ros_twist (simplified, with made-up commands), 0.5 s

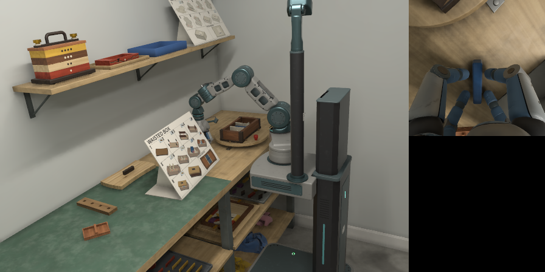R 560 -58 35, 0 0 -100, -1 100 0, 49, tips 0 -34 157, 34 0 158, 0 34 158, -34 0 158. Base. Camera -528 1539 817, 52 -78 -35, -85 -52 -9

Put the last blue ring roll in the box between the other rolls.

twist: {linear: {x: -0.002, y: -0.001, z: -0.002}, angular: {x: 0.00, y: 0.00, z: 0.00}}
gripper: {position: 0.017}
thumb: {thumb_x: 0.000, thumb_y: 0.013, thumb_z: 0.000}
index: {index_x: -0.014, index_y: 0.000, index_z: 0.000}
middle: {middle_x: 0.000, middle_y: -0.017, middle_z: 0.000}
ring: {ring_x: 0.015, ring_y: 0.000, ring_z: 0.000}
cmd_vel: {linear: {x: 0.000, y: 0.000}, angular: {z: 0.000}}
